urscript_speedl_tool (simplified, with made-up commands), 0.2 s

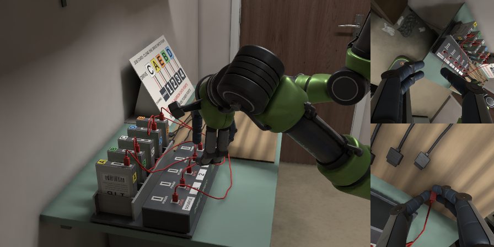R 116 650 1235, 2 100 6, 89 -4 45, 6, tips 0 -12 146, 12 8 147, -12 14 148. L 26 367 672, -19 92 33, -30 -38 88, 32, tips 0 25 146, 12 -24 147, -12 -23 147. Base. Camera 690, -1 43 90, 100 2 0

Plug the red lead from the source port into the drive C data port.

right: speedl(in_tool([0.001, 0.001, -0.067, 0.00, 0.00, 0.00]), a=5)
right: rq_move(255)
right: set_thumb([0.000, 0.008, -0.008])
right: set_index([0.000, 0.000, 0.000])
right: set_middle([0.000, -0.020, -0.013])
left: speedl(in_tool([0.000, 0.000, 0.000, 0.00, 0.00, 0.00]), a=5)
left: rq_move(190)
left: set_thumb([0.000, 0.000, 0.000])
left: set_index([0.000, 0.000, 0.000])
left: set_middle([0.000, 0.000, 0.000])
set_base([0.000, 0.000, 0.00])
